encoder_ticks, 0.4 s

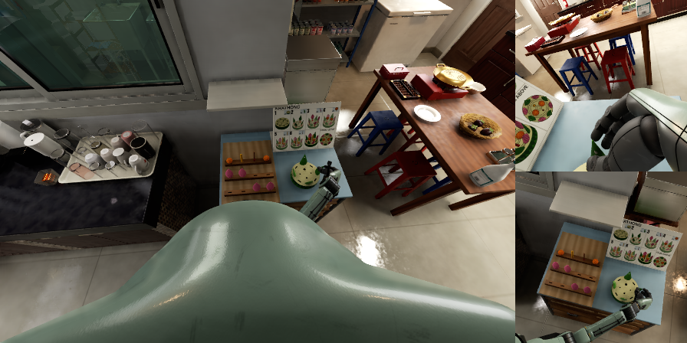R joints 48 13 73 16 -40 58, 583 -427 96, 77 19 -61, 0 -96 -29, 21, tips 20 36 149, 31 77 150, 8 77 150, -14 48 80. Torso joints 789. Camera 97 -6 952, 50 -4 -86, -8 -100 0
2595,2201,2879,2227,1591,2711,21,20,36,149,31,77,150,8,77,150,-14,48,80,789

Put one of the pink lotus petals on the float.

2609,2206,2991,2235,1448,2679,22,20,36,149,31,77,150,8,77,150,-14,48,80,789
